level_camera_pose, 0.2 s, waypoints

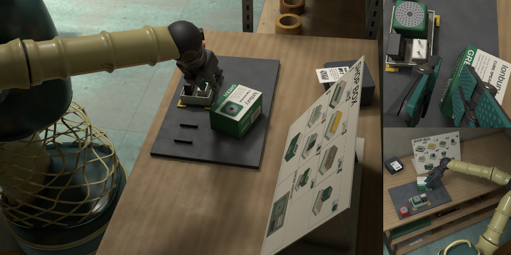R -27 781 942, 22 87 44, 89 0 -45, 26. Camera 928, -7 71 70, 100 10 0
R493695485522587544589500455026

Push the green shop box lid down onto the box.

R501693478527587541585500447026
